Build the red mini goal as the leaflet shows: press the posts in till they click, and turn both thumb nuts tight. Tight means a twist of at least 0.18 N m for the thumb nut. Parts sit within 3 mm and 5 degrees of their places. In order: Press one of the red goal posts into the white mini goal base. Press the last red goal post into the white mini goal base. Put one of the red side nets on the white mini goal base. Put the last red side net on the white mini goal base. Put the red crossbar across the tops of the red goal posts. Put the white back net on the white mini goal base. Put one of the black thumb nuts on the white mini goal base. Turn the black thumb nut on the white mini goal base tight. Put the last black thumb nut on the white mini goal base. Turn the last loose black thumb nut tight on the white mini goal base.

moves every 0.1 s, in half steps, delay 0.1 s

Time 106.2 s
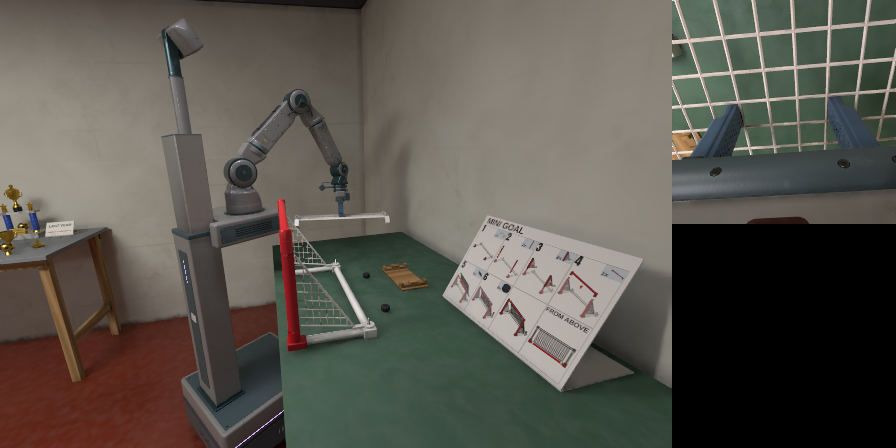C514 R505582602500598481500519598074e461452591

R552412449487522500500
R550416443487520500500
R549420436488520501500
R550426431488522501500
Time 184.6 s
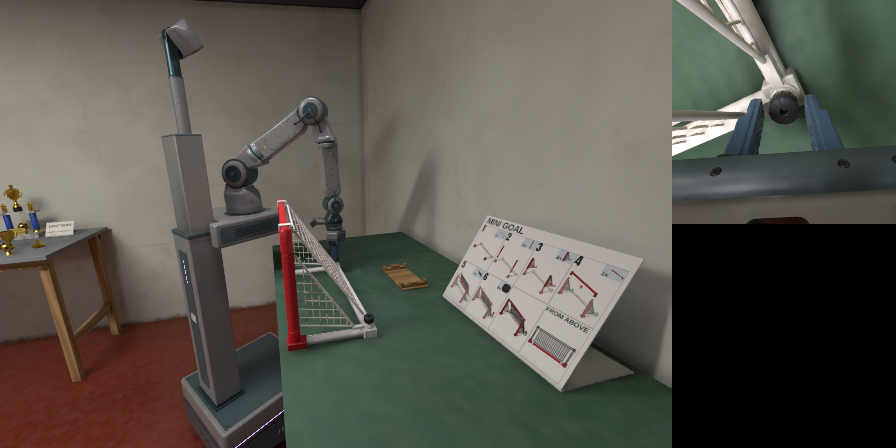C514 R496614543500600500516500599036e481468542

R499500498501382502500
R498500501501386502500
R500500500500386500500
R500500500500386500500
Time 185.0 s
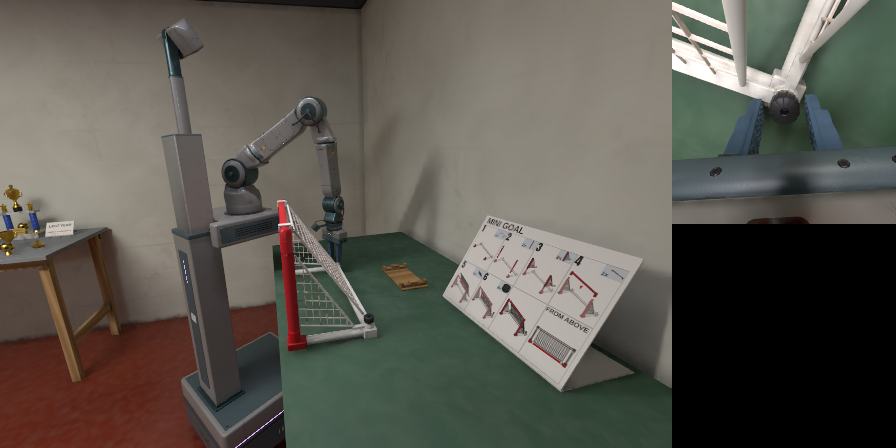C514 R496614543500600500430500572036e480468536

R501500502500384500500
R502500499500386500500
R500500500500386500500
R500500500501384502500
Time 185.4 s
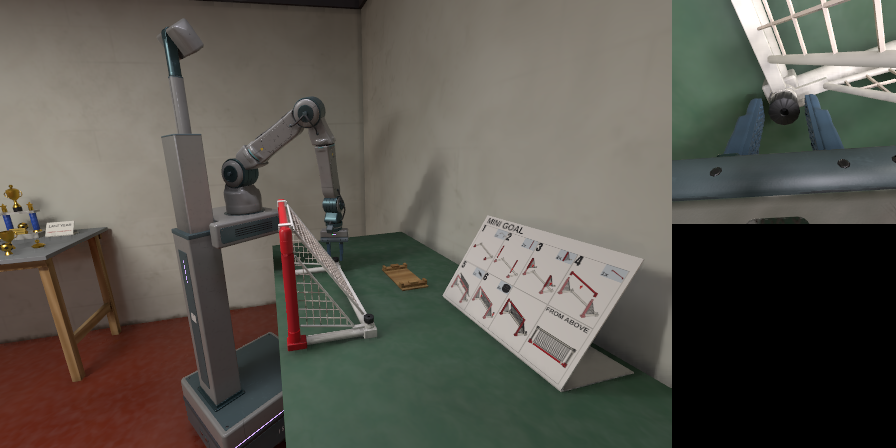C514 R496614543500600499400500498036e479470528

R500500500501384502500
R500500500501384502500e491510466
R498498501502384499500
R500498500502384499500
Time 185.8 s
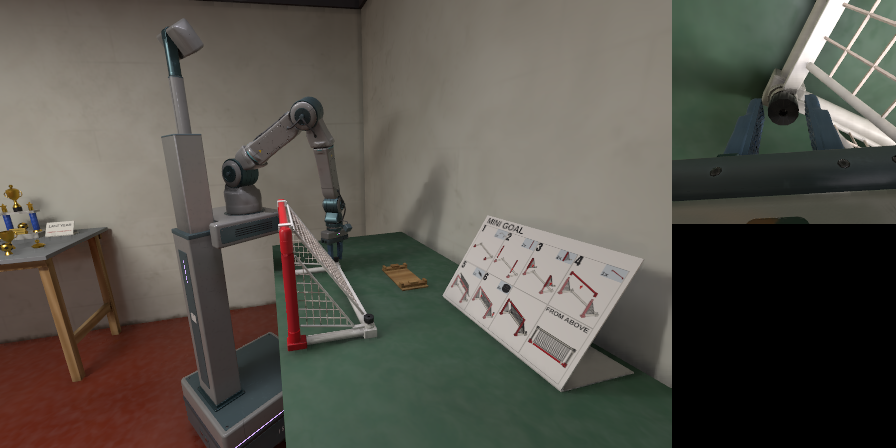C514 R496614542499600500427499432036e477472521

R500500500500384500500e494506479
R500500500500386500500
R500500500501386502500
R500500500501392502500
